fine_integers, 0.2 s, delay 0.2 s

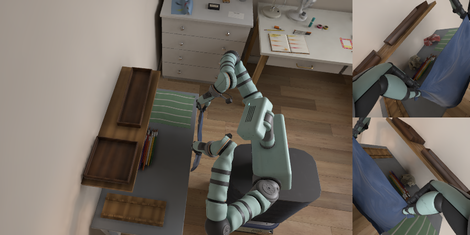R 444 -125 1067, -3 10 -99, 97 24 0, 0, tips 13 34 106, 16 43 106, 3 38 105. L 446 101 1068, -3 -10 -99, -96 28 0, 0, tips 14 -33 106, 21 -41 105, 6 -37 105. Base. Camera 523 629 2111, 3 -55 -83, -99 -12 4
44354,-12548,106693,-18836,-24110,-945,0,1260,3410,10589,1618,4291,10564,276,3825,10550,44593,10140,106785,18337,-24473,1024,0,1434,-3308,10556,2131,-4068,10504,558,-3728,10466,0,0,0

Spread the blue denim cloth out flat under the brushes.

44353,-12545,106696,-18839,-24111,-942,0,1496,5580,9802,1661,2852,9990,377,3225,10246,44591,10138,106788,18340,-24469,1027,0,1477,-5396,9670,1648,-3064,10033,396,-3212,10206,-1,0,-5
